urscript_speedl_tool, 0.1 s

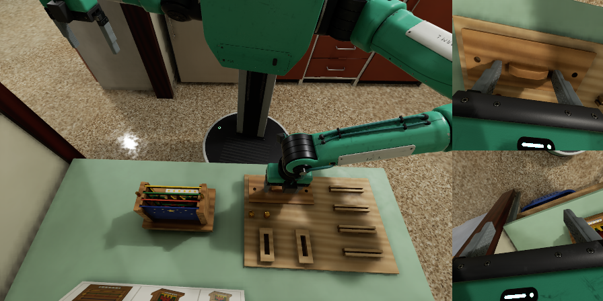R -348 320 528, 0 100 0, 97 0 -25, 110. L 156 622 251, 1 100 1, 100 -1 -4, 80. Base. Camera 656, -2 85 53, 100 2 0

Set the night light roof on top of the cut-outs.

speedl(in_tool([0.000, 0.000, 0.000, 0.00, 0.00, 0.00]), a=5) # right
rq_move(0) # right
speedl(in_tool([0.000, 0.000, 0.000, 0.00, 0.00, 0.00]), a=5) # left
rq_move(70) # left
set_base([0.000, 0.000, 0.00])
